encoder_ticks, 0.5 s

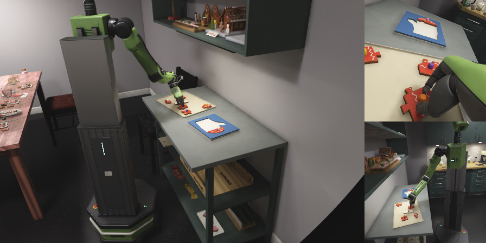R joints 8 25 64 -102 159, 318 -464 32, 8 -22 -97, -96 -27 -2, 10, tips 15 29 125, 15 65 125, 6 44 74, -10 40 66. Torso joints 931. Base. Camera -1535 -590 835, 89 6 -45, 5 -100 -5
2136,2336,2774,891,3852,10,15,29,125,15,65,125,6,44,74,-10,40,66,931,0,0,2048

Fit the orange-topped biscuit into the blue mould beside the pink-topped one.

2138,2334,2766,898,3852,0,15,37,124,15,59,124,6,44,71,-10,40,64,931,0,0,2048
